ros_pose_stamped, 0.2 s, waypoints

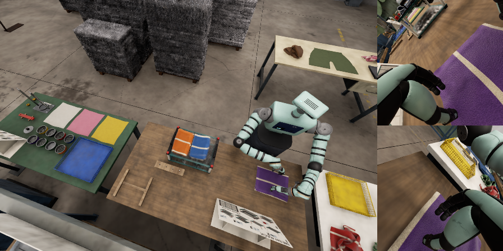R 436 17 862, 0 0 -100, 3 100 0, 37, tips 12 15 104, 18 64 105, 3 64 105. L 591 9 862, -1 0 -100, -2 100 0, 37, tips 13 -15 105, 18 -64 105, 3 -64 105. Base. Camera 1000 -600 2125, -51 -14 -85, -31 95 2
right_pose: {position: {x: 0.4358, y: 0.0165, z: 0.8615}, orientation: {x: 0.014, y: 1.000, z: 0.002, w: 0.001}}
right_gripper: {position: 0.0370}
right_thumb: {thumb_x: 0.0125, thumb_y: 0.0146, thumb_z: 0.1045}
right_index: {index_x: 0.0178, index_y: 0.0643, index_z: 0.1053}
right_middle: {middle_x: 0.0032, middle_y: 0.0641, middle_z: 0.1049}
left_pose: {position: {x: 0.5914, y: 0.0089, z: 0.8624}, orientation: {x: 0.012, y: -1.000, z: 0.000, w: 0.003}}
left_gripper: {position: 0.0369}
left_thumb: {thumb_x: 0.0127, thumb_y: -0.0149, thumb_z: 0.1047}
left_index: {index_x: 0.0178, index_y: -0.0644, index_z: 0.1052}
left_middle: {middle_x: 0.0032, middle_y: -0.0642, middle_z: 0.1053}
base: {forward: 0.0000, left: 0.0000, turn_left: 0.000}

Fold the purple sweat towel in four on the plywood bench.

right_pose: {position: {x: 0.4360, y: 0.0167, z: 0.8598}, orientation: {x: 0.017, y: 1.000, z: 0.002, w: 0.001}}
right_gripper: {position: 0.0375}
right_thumb: {thumb_x: 0.0125, thumb_y: 0.0148, thumb_z: 0.1044}
right_index: {index_x: 0.0178, index_y: 0.0638, index_z: 0.1053}
right_middle: {middle_x: 0.0031, middle_y: 0.0656, middle_z: 0.1049}
left_pose: {position: {x: 0.5904, y: 0.0088, z: 0.8618}, orientation: {x: 0.012, y: -1.000, z: 0.001, w: 0.003}}
left_thumb: {thumb_x: 0.0127, thumb_y: -0.0145, thumb_z: 0.1047}
left_index: {index_x: 0.0178, index_y: -0.0638, index_z: 0.1051}
left_middle: {middle_x: 0.0032, middle_y: -0.0642, middle_z: 0.1054}
base: {forward: 0.0006, left: 0.0007, turn_left: 0.000}
